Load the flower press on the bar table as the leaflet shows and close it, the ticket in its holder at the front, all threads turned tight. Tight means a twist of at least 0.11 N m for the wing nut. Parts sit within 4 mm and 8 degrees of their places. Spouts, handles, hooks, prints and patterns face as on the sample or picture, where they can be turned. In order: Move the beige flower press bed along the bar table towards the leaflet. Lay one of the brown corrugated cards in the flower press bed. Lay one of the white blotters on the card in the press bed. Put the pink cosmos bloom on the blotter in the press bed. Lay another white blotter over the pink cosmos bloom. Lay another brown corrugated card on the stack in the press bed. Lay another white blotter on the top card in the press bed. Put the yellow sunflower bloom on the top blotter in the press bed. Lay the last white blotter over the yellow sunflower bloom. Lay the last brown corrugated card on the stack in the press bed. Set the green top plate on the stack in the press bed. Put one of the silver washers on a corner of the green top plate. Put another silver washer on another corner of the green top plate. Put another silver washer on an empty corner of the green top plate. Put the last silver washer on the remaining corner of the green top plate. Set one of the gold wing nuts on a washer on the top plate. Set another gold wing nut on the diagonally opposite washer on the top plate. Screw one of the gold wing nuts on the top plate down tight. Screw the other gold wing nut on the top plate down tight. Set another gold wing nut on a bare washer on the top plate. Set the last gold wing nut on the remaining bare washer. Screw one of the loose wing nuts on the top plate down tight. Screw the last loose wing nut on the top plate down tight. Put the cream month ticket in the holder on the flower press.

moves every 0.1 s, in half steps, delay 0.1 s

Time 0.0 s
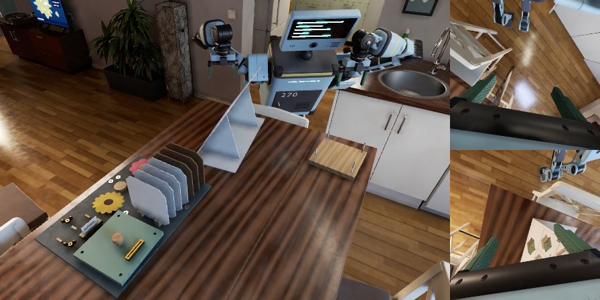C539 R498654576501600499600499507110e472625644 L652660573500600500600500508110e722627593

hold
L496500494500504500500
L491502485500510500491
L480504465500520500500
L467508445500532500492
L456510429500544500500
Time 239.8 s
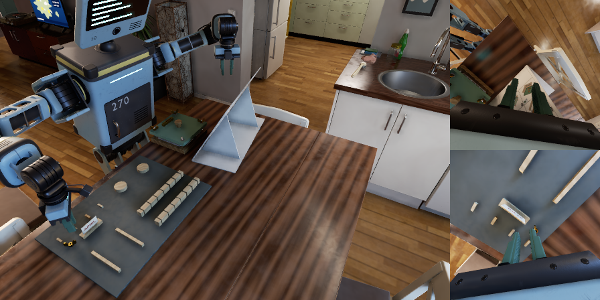C539 R386681381500600500536500407019e321626424 L503645575500600501599500514028e485619642

R497526486
hold
hold
hold
R500502500
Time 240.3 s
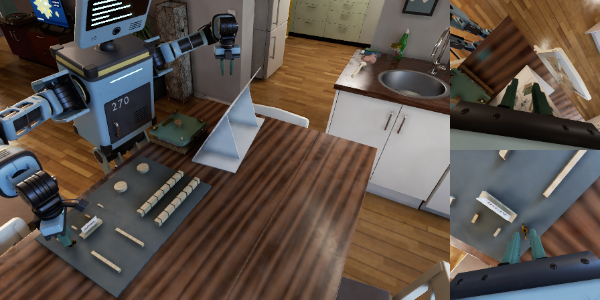C539 R384686376500600499536499407019e323628424 L503645575499600501599500514028e485619642

R500504500
R502510501500504500500
R502518501
R502526501500502500500
R500526500
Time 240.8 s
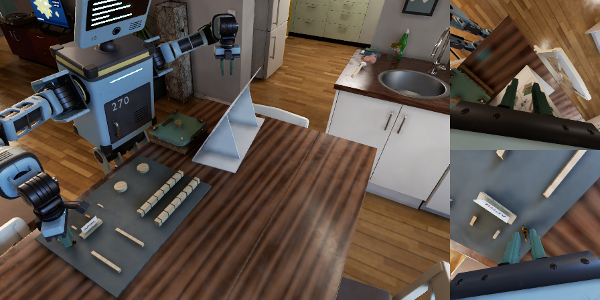C539 R384689376500600499535499406019e323628424 L503646575499600501599500514028e485619642

R500520500
R500512500
hold
hold
R500500500500500500497
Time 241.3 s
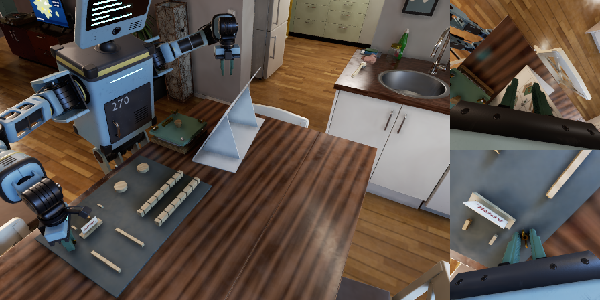C539 R384693376500600499534499406019e323630423 L503645575499600501599500514028e485620642

hold
R500500500500500500497
R500500500500500500497
R500500500500500500497
R500500500500500500497
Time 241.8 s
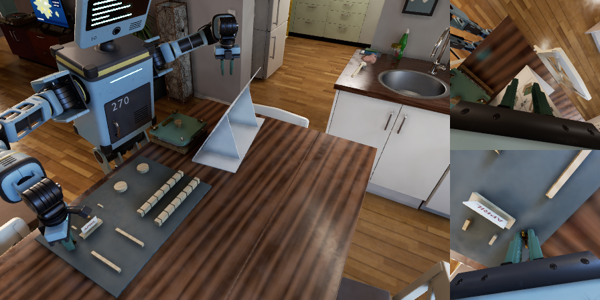C539 R384693376500600499534499406012e323630423 L503646575499600501599500514028e485620642

hold
R500500500500500500497
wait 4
R500486500 L491504496500492500500
R501470503 L481508490500482500500
R509450515500494500500 L465514481501468498500
R518438529500484500500 L447522471501454498500
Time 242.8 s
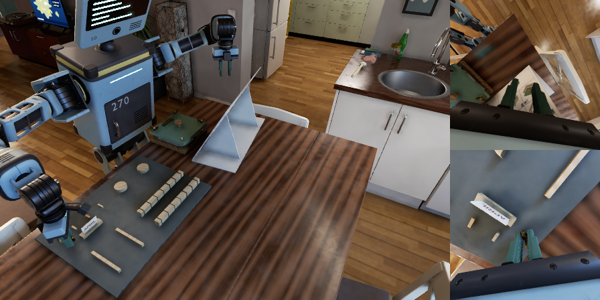C539 R385689376500600499535499406011e323629424 L500647573500600501597500524028e485620642

R533450551500460500500 L432528465500440500500
R544470571500436500500e504482502 L426532460499432502500
R553482584500426500500 L422532458499430502500
R557488590500424500500 L422532458500428500500e509482465
R558492594500424500500 L422532458500428500500e507476457
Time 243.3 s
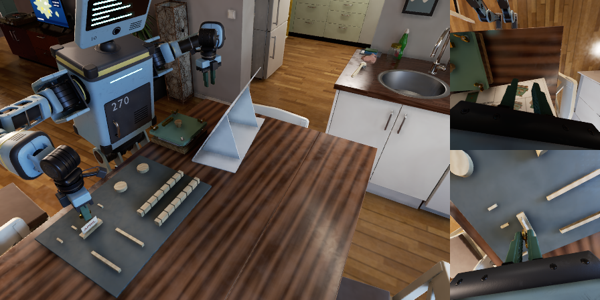C539 R396679394500600499576499435011e323625424 L481655562500600501567499574028e487618637

R559492595502424501500 L423530456500428500500e509476449
R560492593502426501500 L422532458499428502500e508480445
R558492592500426500500 L422534458499428502500e507478438
R558492594501424498500 L422532458500428500500e504474430
R558492594503424499500 L422530458500428500500e499472426
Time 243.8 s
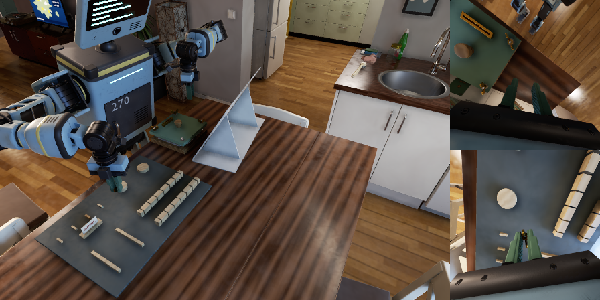C539 R413676420500600499600500502011e333621423 L460664550500600502505498600028e489611622

R558490592502426501500 L430526461498434499500
R558492592500426500500 L442526469499444502500
R558494594500424500500 L460518476499462502500
R559490595500424500500e577482518 L476510485500476500500
R559490595500426500500e579482523 L490504493
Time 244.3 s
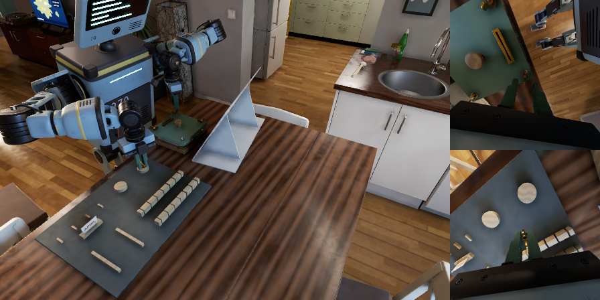C539 R429674446500600499573500568011e351617425 L444670542500600501457499590028e488606604

R558492592502426501500e581488528
R558492592502424501500e582492533 L500498500497500501500
R558492594501424498500e582496537 L500500500
R558492592501424498500e581498544
R557490592500426500500
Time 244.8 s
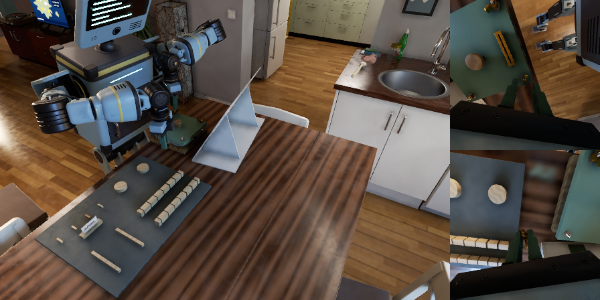C539 R445672472500600500509500600011e375614434 L443670541500600501454499589028e488605602

R553492586500432500500
R547496574500440500500
R533494551501458498500
R520496530501474498500
R508498512
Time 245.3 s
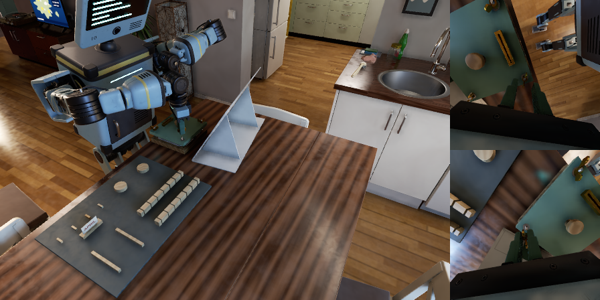C539 R457670492500600500457500590011e393614446 L443670541500600501454499589028e487605602

R501500503
R500500500500500500500
hold
R498502499 L500502500
R495510496 L500510500500496500500
R490520493 L498520499500496500494
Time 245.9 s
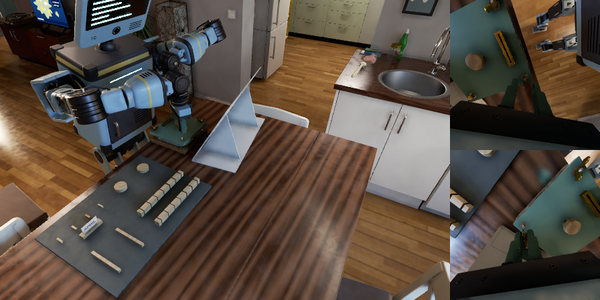C539 R458670492500600500454500589011e394615447 L443671541500600500454500589028e487605602

R492524494 L498528499500498500500
R497522497 L500532500
R500518500e501502498 L499526502
R500512500 L500516500500500500486
R500508500 L500508500
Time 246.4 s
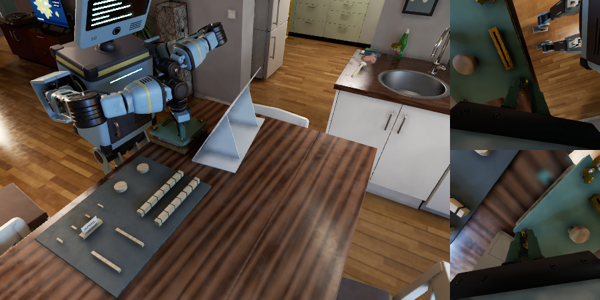C539 R456676492500600500454500589011e393617446 L443678541500600501453499588015e489608601

R500508500
R500512500
R500514500 L500502500500500500497
R500508500 L500502500500500500497
R500506500 L500502500500500500497
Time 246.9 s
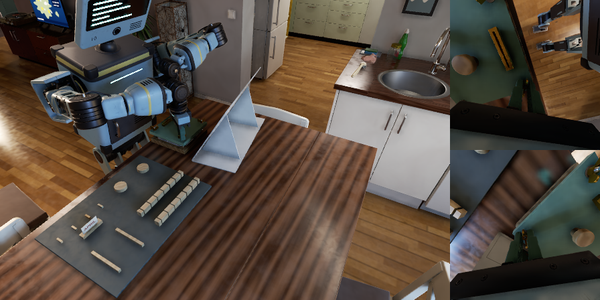C539 R456678491500600500454500589011e394618445 L443678541500600501453500588011e489609600

L500502500500500500497
L500502500500500500497
L500502500500500500497
L500502500500500500497
R500504500500508500500 L500502500500506500497
R500504500500546500500 L500502500500544500497e501504498
R500504500500586500500 L500502500500586500504
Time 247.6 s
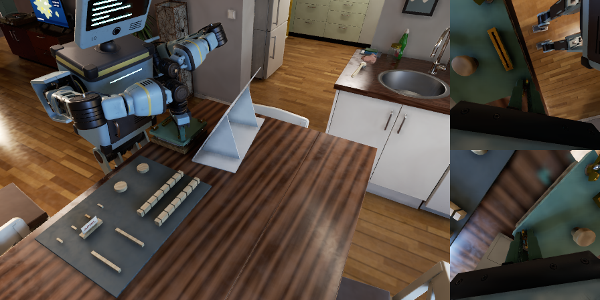C539 R456679491500600500461500592011e394618445 L443678541500600501458500591011e489609600

R500504500500604500500 L500502500500604500500
R500504500502608501500e499482506 L500502500500606500500e507520499
R500504500502610501500 L500502500500606500500
R501504498499610502500 L500502500500608500500
R501504498499608502500 L500502500500608500500e505518498
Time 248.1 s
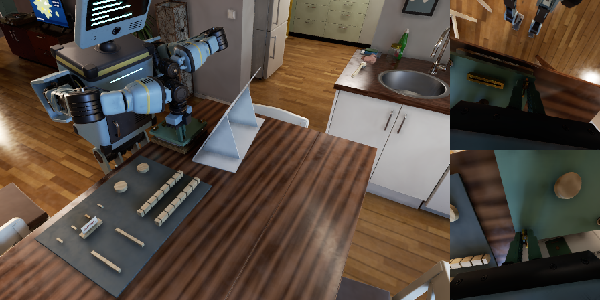C539 R456679492500600501554499584011e393614446 L443678541501600501551499586011e490613600

R501504498500608500500 L500502500499606502500
R501504498500608500500e499478508 L501502498500606500500
R501504498499608502500 L499502497500608500500
R499504497499610502500 L499502497500608500500e503514497
R499504497500610500500 L499502497500606500500
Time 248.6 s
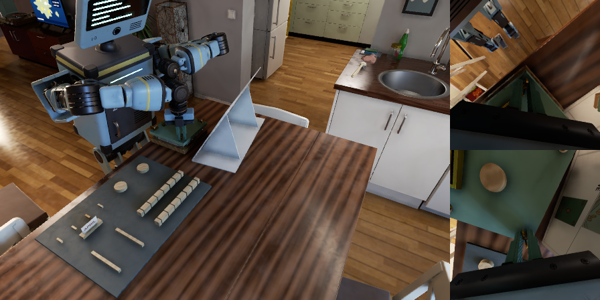C539 R456679492500600500600500498011e393609449 L443678541501600501600499503011e492619599

R499504497500608500500e500474515 L499502497500606500500
R499504497499608502500 L498502499500608500500
R499504497499608502500 L498502499499608502500e503516499
R498504499500608500500 L498502499499608502500
R496504498499608502500 L496502498500606500500
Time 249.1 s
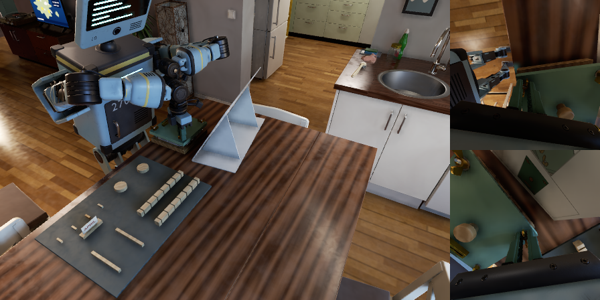C539 R457679492501600500551500414011e393602452 L443678541501600500556499417011e493623599

R496504498499608502500e501472524 L496502498500606500500e502516496
R496504498499608502500 L496502498499608502500
R496504498499608502500 L496502498499608502500
R497504501499608502500 L496502498500608500500e502514496
R497504501499608502500 L496502500500606500500
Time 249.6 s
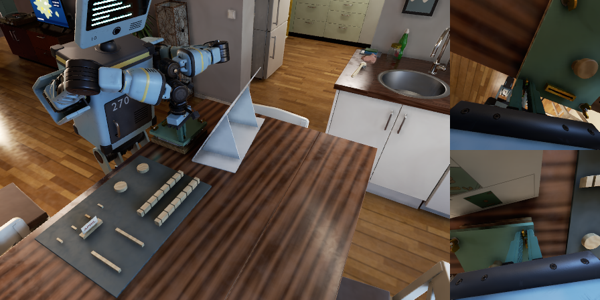C539 R457679491501600500453500412011e392595457 L443678541501600500460500409011e493628598

R497504501500608500500e502468536 L497502501501606503500
R497504501500608500500 L497504501501608503500
R497504501501608503500 L497502501499608502500e501512498
R497504501501608503500 L497502501500608500500
R497504501499608502500 L497502501500608500500
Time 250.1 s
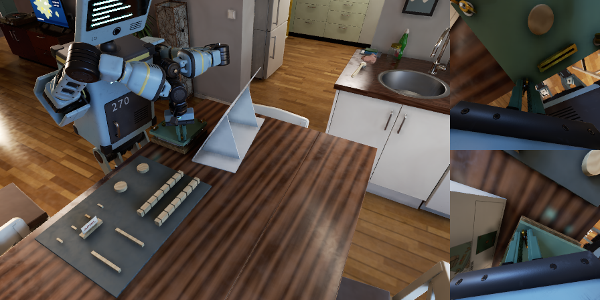C539 R456679491501600500400501494011e392587466 L443678541501600500401501485011e494631598

R499504502499600502500 L497502501499600502500
R499504502499562502500 L497502501499562502500
R499504502500522500500 L497502501502522501500
hold
hold
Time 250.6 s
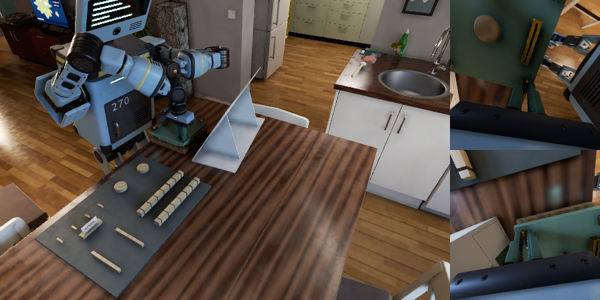C539 R456679491501600500413501550011e393583474 L443678541501600501409500542011e494634597

R500500500500500500500 L500500500500500500500
hold
hold
hold
R500500500500500500514 L500500500500500500514
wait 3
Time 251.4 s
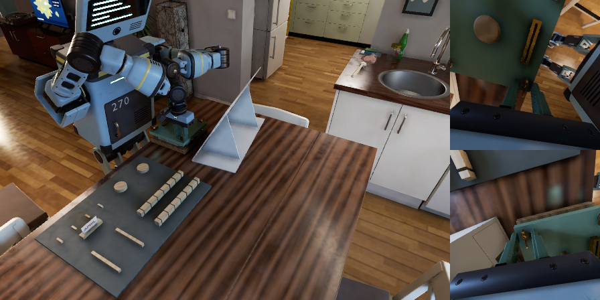C539 R456679491501600500414501550025e393583474 L443678541501600501409500543025e494634597

R500502500500496500522 L500500500500496500522
R499502502499464502500e499524461 L500502500499462502500
R499504502499422502500e501548431 L499504502499422502500
R501504498500400500500 L500504500502400501500
R502498496501396498500 L501498498501396498500
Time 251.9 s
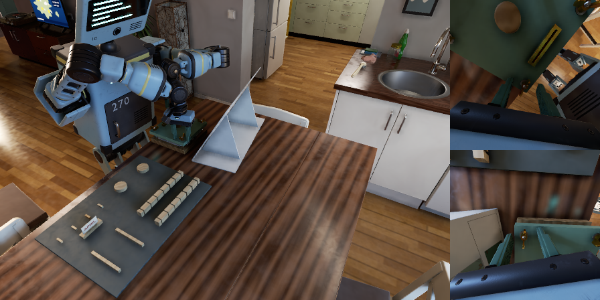C539 R456679491500600499401500513047e393588466 L443679541500600500400500504047e494634597

R500502500500396500500 L497502501500394500500
R499500502500396500500 L499500502500394500500
R500500500500396500500 L502500501500396500500e499482502
R500502500500396500500 L501500498500396500500
R500502500500396500500e502524481 L500500500500394500500
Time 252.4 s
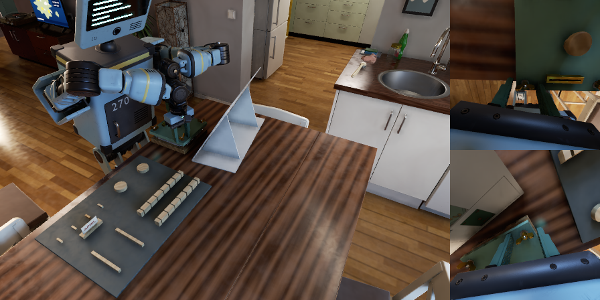C539 R456679491501600499435500424047e392596457 L443679541501600500442500418047e494630598

R500498500500396500500 L500500500502394501500
R500500500500396500500 L500500500502394501500
R502502501500396500500 L500500500500394500500e497482501
R500502500500396500500e499520487 L500500500500394500500
R500500500500396500500 L500500500500396500500
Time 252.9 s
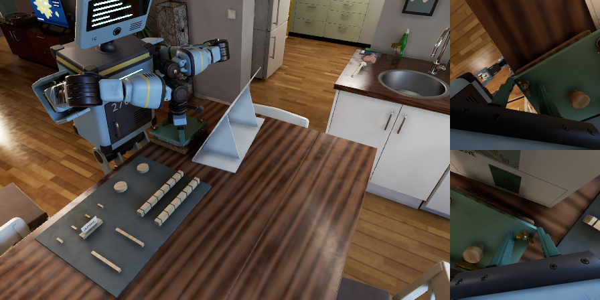C539 R456679491501600499528499404047e393604451 L443679541501600500538500408047e493626598

R500498500501396498500 L500500500500396500500
R500502500500396500500 L500500500500394500500
R500500500500396500500e501518492 L500500500500394500500e496480500
R500500500500396500500 L500500500502394501500
R500500500500396500500 L499500502502394501500
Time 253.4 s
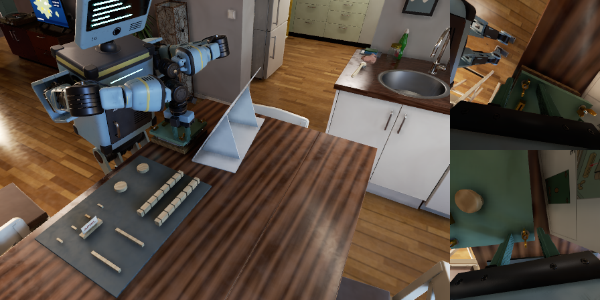C539 R456679491501600500596499470047e393609448 L443679541501600500598499482047e492622599

R500502500500396500500 L500500500500394500500
R500500500500396500500e502514496 L500500500500396500500
R500500500500396500500 L500500500500396500500
R500500500500396500500 L500500500501394498500e495476502
R500502500500396500500 L500502500500394500500
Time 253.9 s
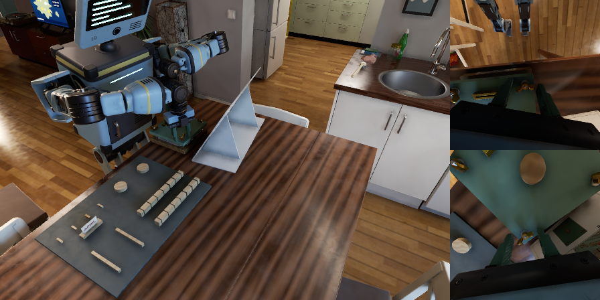C539 R456679491501600500577499564047e393614446 L443678541501600501568499573047e491617599

R500498500500396500500 L500500500500394500500
R500500500500396500500e503510499 L500500500500394500500
R500500500500396500500 L500500500500396500500
R500500500500398500500 L500500500500398500500e492476503
R500500500500430500500 L500500500500430500500
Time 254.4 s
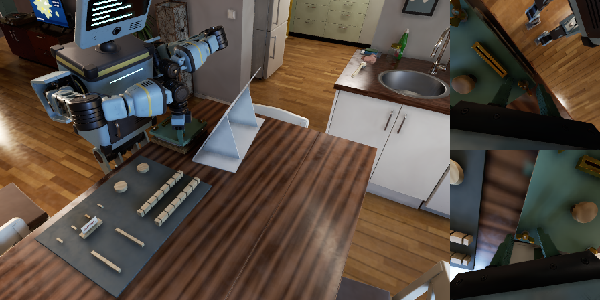C539 R456679491500600501489499599047e394619445 L443679541500600501475499597047e490612600

L500498500500472500500
R500500500500496500500
L500500500
R500500500500500500469 L500500500500502500461
hold
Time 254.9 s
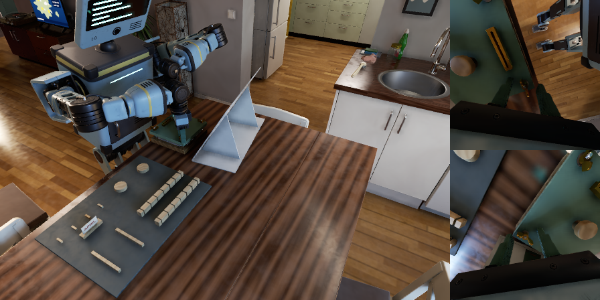C539 R456679491500600501468499595046e394620445 L443678541500600501454499589047e489610600

hold
hold
hold
hold
R500500500500504500500 L500500500500502500500
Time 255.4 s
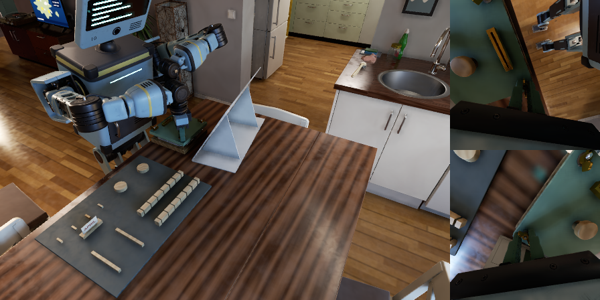C539 R456679491500600501468499595016e394620445 L443678541500600501455499589010e489610600

R500500500500536500500 L500500500500536500500
R500500500500576500500 L500500500500578500500
R500500500500598500500e498482504 L500500500500600500500
R500500500500604500500 L500500500500604500500
R500500500499606502500 L500500500500606500500e505516498
